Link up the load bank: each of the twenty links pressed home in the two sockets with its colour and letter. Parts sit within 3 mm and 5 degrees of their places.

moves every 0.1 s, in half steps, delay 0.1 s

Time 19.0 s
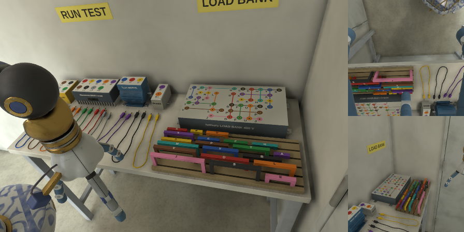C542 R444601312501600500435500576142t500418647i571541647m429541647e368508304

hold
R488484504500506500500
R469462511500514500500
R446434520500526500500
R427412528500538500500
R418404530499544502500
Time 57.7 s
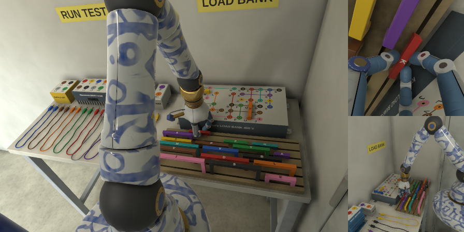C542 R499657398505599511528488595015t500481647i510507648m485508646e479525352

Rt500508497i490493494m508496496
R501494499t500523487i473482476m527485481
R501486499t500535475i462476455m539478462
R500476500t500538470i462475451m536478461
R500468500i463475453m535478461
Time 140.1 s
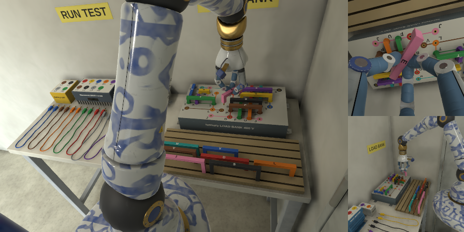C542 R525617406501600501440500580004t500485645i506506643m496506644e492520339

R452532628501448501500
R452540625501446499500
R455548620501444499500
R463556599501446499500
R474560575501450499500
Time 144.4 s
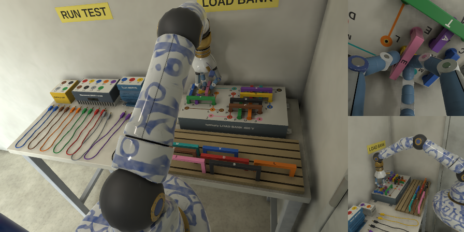C542 R511643444504600501405503530011t500481645i508508643m494508644e495550369

R500480497500502500500t500500501i502500500
R499466490t500503500m498500500
R501460472500514500500t500500502i508501504m491501503
R501464442497538500500t500498501i505500503m494500502
R503474414497556500500t500502499i497496499m502496498
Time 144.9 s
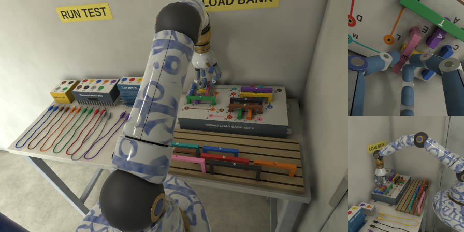C542 R511636440504600501407503538018t500480646i513509645m488509645e493541363

R504486394497564500500t500499500i501500500m498500500
R506496381499566501500t500505499i495497498m504497498
R504504374499566501500t500508497i492495496m508495496
R506508373497566500500t500511495i488493493m512493493
R507512372496566501500t500497502i507504503m493504503
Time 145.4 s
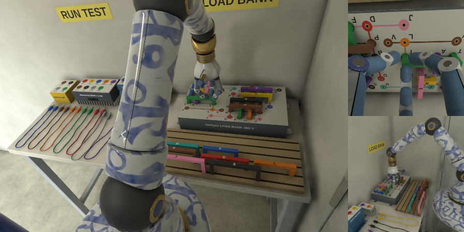C542 R512634410504600499444503583005t500486644i508504642m492505642e489523346

R506516373496564501500
R506518379496564501500
R505518390497564500500
R506518403497564500500
R504518424499558501500
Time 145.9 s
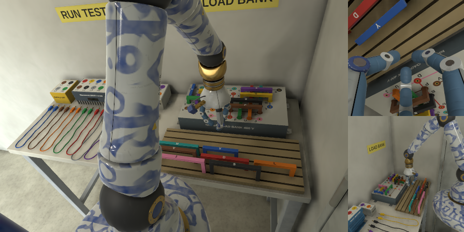C542 R514638379501600496500504600021t500481646i516509646m484509646e484515333

R502518449499546501500
R501514472497530500500
R501508489
hold
R500500500500500500500
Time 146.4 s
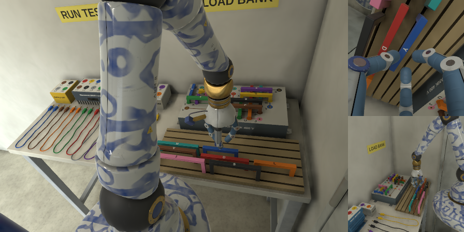C542 R514641369500600495529504596022t500481646i517509646m483510646e484514331

hold
R500508500
R499528501501500501500
R497540503
R500536503
R500524503t500505500i496498500m504498500
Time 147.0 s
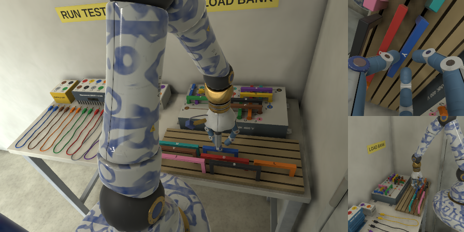C542 R514647369499600496529504596022t500481646i517509646m483510646e487517336

R500514503
R500506503t500505500i496498500
R501502501t500499500i501500500m504497500
Rm505496500
hold
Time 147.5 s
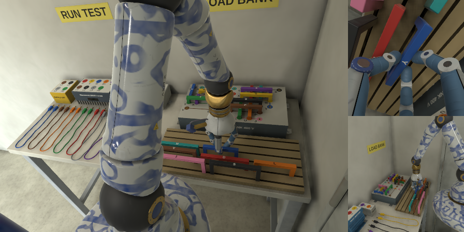C542 R514650370499600496529504596017t500483647i514509647m487509647e488518337

Rm505496499
Rm506496499
Rm506496499
Rm506495499
R500498500t500516492i483490490m518488487
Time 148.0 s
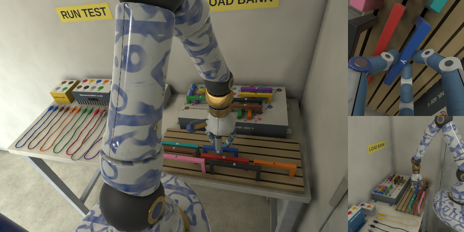C542 R514650370500600496529504596015t500481647i515509647m492506648e488518337

R500490500t500530481i466481472m533480467
R500482500t500540469i459476455m540474446
R500474500i465478462m537475451
R505462506500496500500t500538471i465479462m536475453
R512448513500490500500
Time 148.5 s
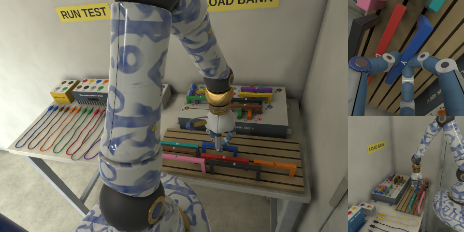C542 R514646370499600496529504596004t500484645i507505642m498505645e486516334

R527440527500476500500
R550438549500454500500
R570442571501438501500
R584448583501432501500
R591456591501430501500
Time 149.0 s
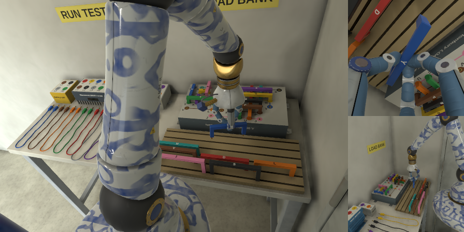C542 R526630382500600496492504600004t500484645i507505642m498505645e490517334

R593464594503430500500
R595470595503430500500
R593478591503430500500
R589488589506430500500m535474454
R585500585506432500500
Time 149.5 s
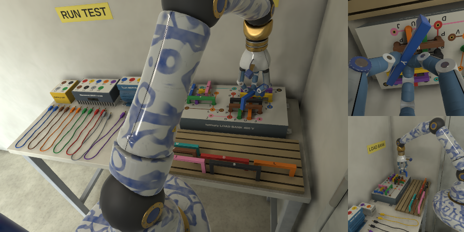C542 R551622407501600497433503574004t500484645i507505642m498505645e508534347

R573518574504432499500
R558542558504434499500
R538552539503448500500
R519550521503474500500
R505536509
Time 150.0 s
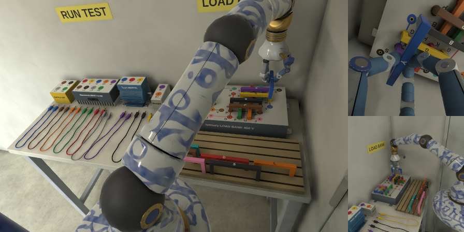C542 R566630422500600499404500528004t500484645i507505642m498505645e519557357

R501518501
hold
Rt500538471m534473455
hold
R499500501503502494500
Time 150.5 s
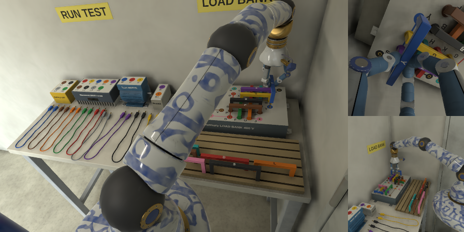C542 R567633423501600500404501528004t500484645i507505642m498505645e519558357

R497504503506508486500
R496508501508510485500
R497506500
R499506499
R500508500
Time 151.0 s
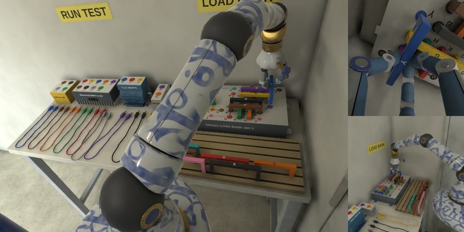C542 R566635423509600504406507533004t500484645i507505642m498505645e516551355

R500510500
R500510500
R500510500
R500514500
R500516500t501538470m534473456
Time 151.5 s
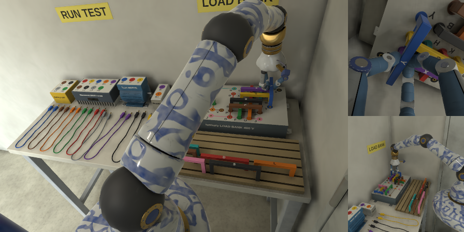C542 R566637423509600504406507533004t500484645i507505642m498505645e517552356

R500516500
R500518500
R501520501
R500522500
R499522501
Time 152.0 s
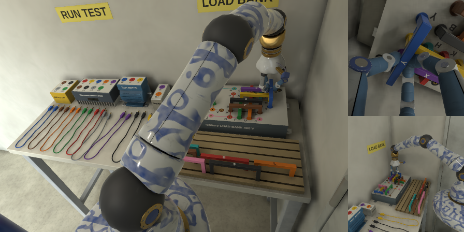C542 R566639423509599504406507533004t500484645i507505642m498505645e517553356

R501526501
R501530501t500537472m536475453
R501502501
R500500503499500501500
hold
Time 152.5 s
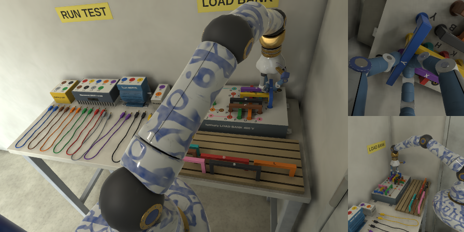C542 R567639423509600504406507533004t500485645i507505642m498505644e517553356

hold
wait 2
R500502500t500523487i477486482m524483478
R500500500t500502499i497498499m503498499
Rt500499500i501500500m499500500
Rt500499500i501500500m499500500
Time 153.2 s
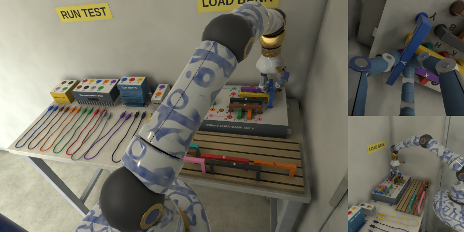C542 R566639423509600504406507533007t500483646i508506643m497506646e517552356

Rt500499499i501501499m499500499
R500500500t500499499i501501500m499501499
R500494500t500496499i504502501m492503500
R497486500t500494501i506503503m487504501
R492474497500502500500t500496501i507503503m487503501
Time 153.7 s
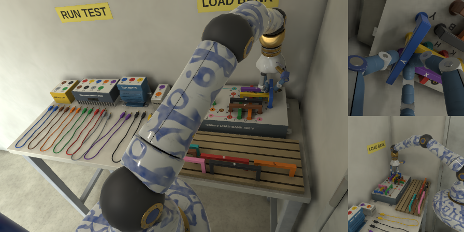C542 R566638423509600504406507533018t500478645i512508644m490509645e516552356

R481464491500508500500t500501501i504501503m493501501
R452464476499526501500t500504501
R421472461497544503500t500504500m500499501
R395484450496554501500t500503499i496498499m504497499
R382496442496556501500t500509496i488493494m512493494
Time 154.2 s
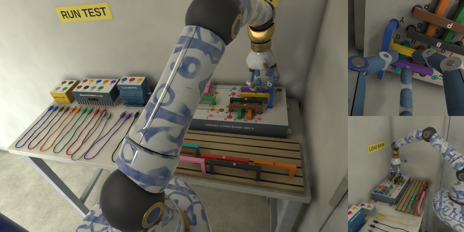C542 R551630415509600501419507558022t500480646i516509646m484509646e506536351

R377504439496554501500t500501500i501500500m500500501
R377508439497554503500m497502501
R375512440496554504500i507504503m494504503
R377514439496552504500m497502501
R377518439494552503500
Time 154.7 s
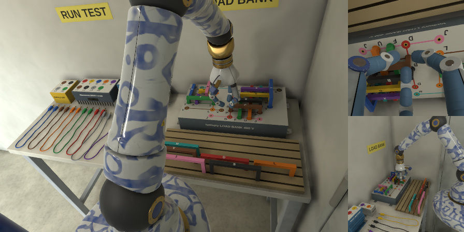C542 R519633400507600496456507589021t500481646i516509646m484509646e487521343

R377518439494554503500
R378520440496556504500
R382522442497558503500
R396522448497558503500
R414520459497554503500
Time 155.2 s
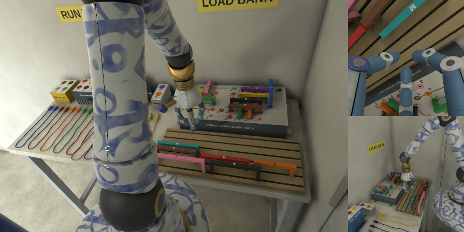C542 R488638384502600491505508600022t500481646i517509646m484510646e474515337

R442518472497542503500
R465516483497530503500
R485510492497516503500
R493504498499506501500
hold
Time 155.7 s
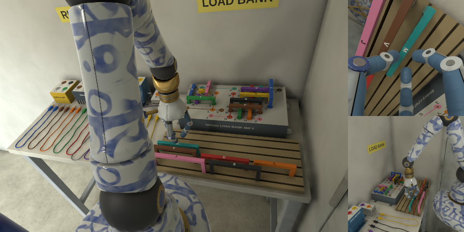C542 R479641380498599490529510595022t500481646i517509646m484510646e471515337

R500500500
R501504499
R501520499501500501500
R500538500
R500540500
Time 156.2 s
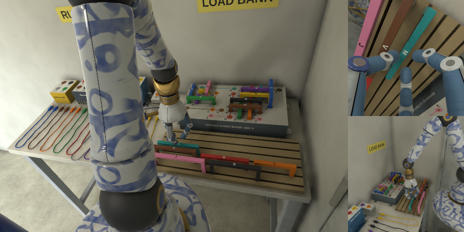C542 R479645380498599490529510595022t500481646i517509646m484510646e472516340

R500528503t500502500i498499500m502499500
R501516504t500504500i496498500m504498500
R502510509t500504500m504497500
Rt500499500i496498500m504497500
Ri500499500m504497500
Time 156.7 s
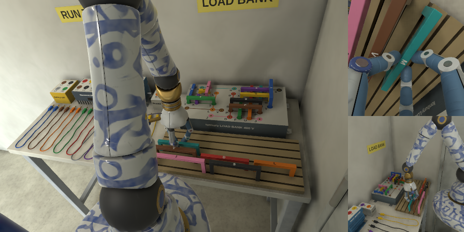C542 R479650381498599490529510595016t500483647i513508647m487508647e473519344

Rm505497500
Rt500502499i498499499m502499499
Rt500518491i479488487m519489486
Rt500532480i464479469m533480468
Rt500539470i461476455m538475454
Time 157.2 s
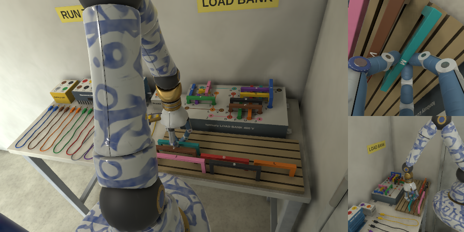C542 R479650381498599490529510595005t500484646i506506644m495506644e473519344

R501498501i465477460m535476459
R501492501i466477461m534476460
R501484501
R501476501i467476461m533475460
R500468503t500536472i465477458m535477457
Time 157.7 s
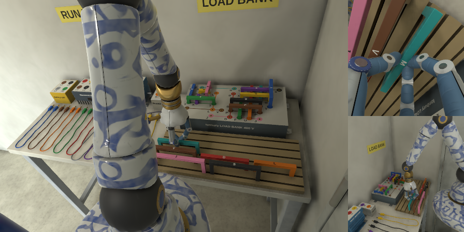C542 R479647381498599490529510595004t500485645i505506643m495506643e472517342

R504454507
R512442516503500500500
R528434542504500499500
R546434569506500497500
R562446592509500498500
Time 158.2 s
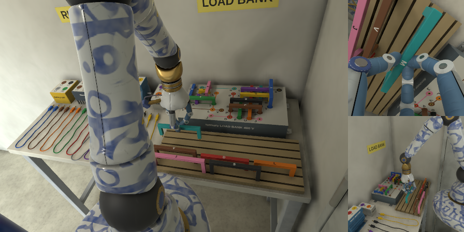C542 R485632390499600493529507596004t500485645i505506643m496506643e472514336

R570456604510500496500
R573466610510500496500
R574476611510500496500
R577484614511500498500
R575490613511500498500
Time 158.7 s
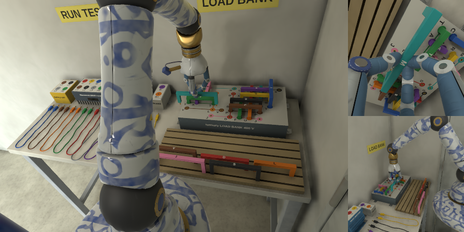C542 R504624419501600501528499596004t500485645i505506643m496506643e480523350

R575500613513500496500
R573510610514500495500
R561528593513500496500
R546540572513500496500
R528544545
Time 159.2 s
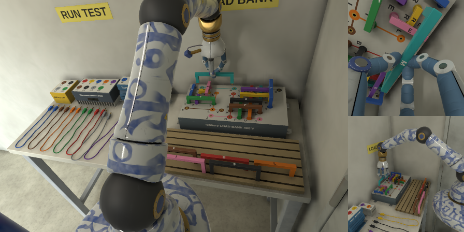C542 R522628445504599510528489595004t500485645i505506643m496506643e490542366

R512536522
R503522506
hold
R500500500
hold
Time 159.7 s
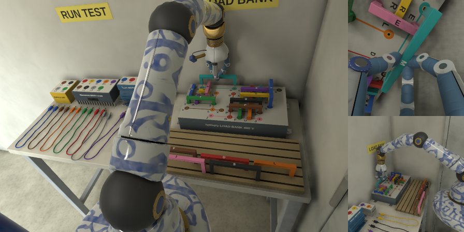C542 R523633448505599512528487595004t500485645i505506643m496506643e491546368

hold
R496502498
R494506497499502501500
R496506498497502503500
R500506500
R501508501
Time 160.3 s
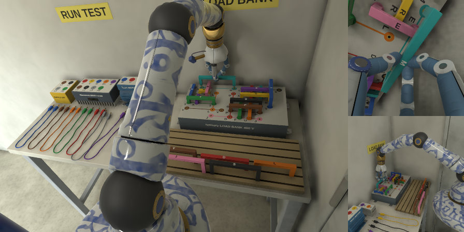C542 R522634447504599511529488595004t500485645i505506643m496506643e491547368

R501508501
R500510503
R500510503
R501508504504500499500
R502508509509500498500
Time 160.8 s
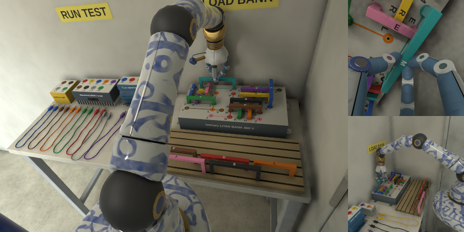C542 R523636448504599511529488595004t500485645i505506643m496506643e491548369

R502510509510500496500
R501512507509500498500
R501514504t500535474m535475457
R501516504
R501520504
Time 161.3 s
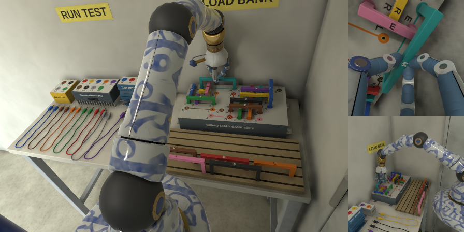C542 R523638449505598517528482594005t500486644i505507643m496507643e491547368

R501524504t500534475
R501524504
R500524503
R500528503
R501502504
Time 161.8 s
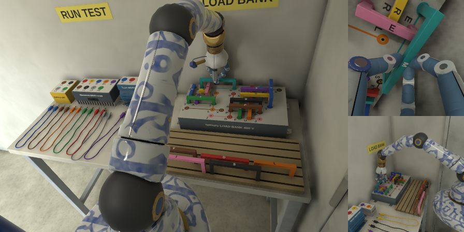C542 R523639449506598517528482594005t500487643i505507643m496508643e491547368

hold
R501504504
hold
hold
hold
R500502503m535475457
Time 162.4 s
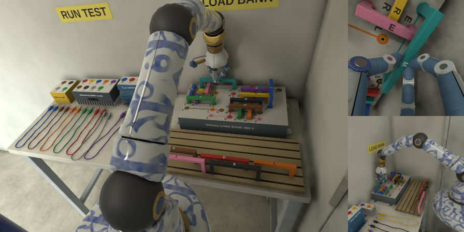C542 R523638449505598517528483594005t500486644i505507644m496508644e491547368

R500500503t500528482i470479468m530479468
Rt500512495i489490490m511490490
Rt500496502i509501501m491502501
Rt500492503i513504503m486504503
R500500503t500492502i515504503m484504503
R500496500t500493502i513503503m486503503
R500486497t500498501i504501501m495501501
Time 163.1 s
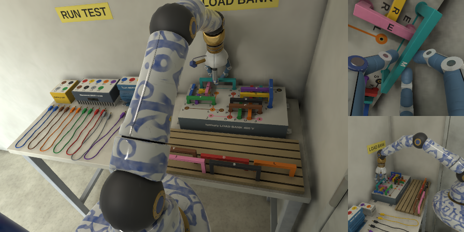C542 R523638450505598517528482594029t500477647i520511647m480512647e491547368

R500474492t500501500i499500500m500499500
R504464480t500504500i497499500m503499500
R511464452497500500500t500505498i495497498m505498498
R519468426494500500500t500514494i484491492m516491492
R526476401493498501500t500502499i498499499m502499499
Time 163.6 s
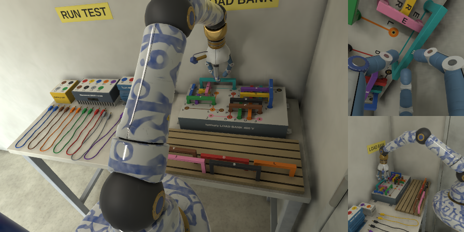C542 R525630440506599516528483594018t500483645i515508645m485509645e491537361

R532484384493500501500t500507497i491495496m509495496
R536492376493500501500t500494503i506504504m494503504
R534498374493500501500i505503503
R536502373491500502500
R536504373
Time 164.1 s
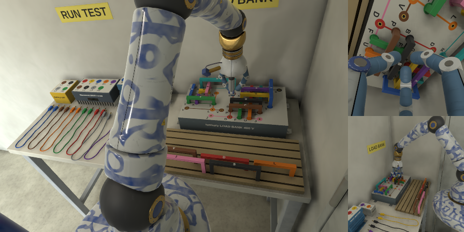C542 R534628407505599511529488595020t500482646i515509646m484509646e492523343

R536506376493500501500
R537510374491500502500
R537512374491500502500
R538514376493500501500
R535520378493500501500
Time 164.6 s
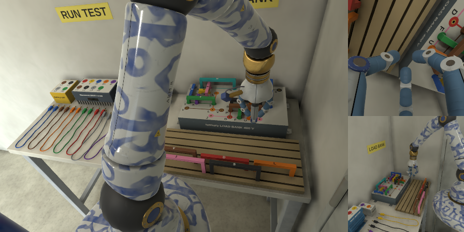C542 R544631374503600506529493596021t500481646i516510646m484509646e494516329

R532524384491500502500
R529530401491500502500
R522534423493500501500
R515534454494500500500
R508528479
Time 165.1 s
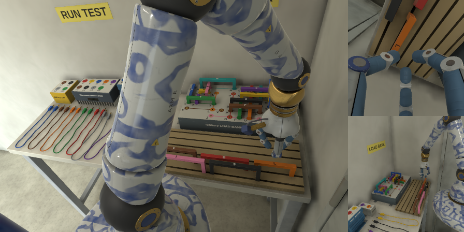C542 R550639350502600501529499596021t500481646i516510646m484509646e499517324

R503518494
hold
hold
hold
R499518501
R499538501
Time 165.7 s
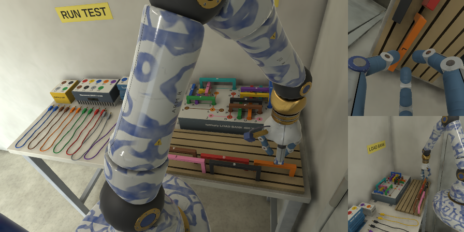C542 R550641350502600500529499596021t500481646i516510646m484509646e501518325

R500540500
R500530500500502500500t500502500i498499500m502499500
R500516500t500505500i496498500m504498500
R500510500
Rt500499500i496497500m504497500
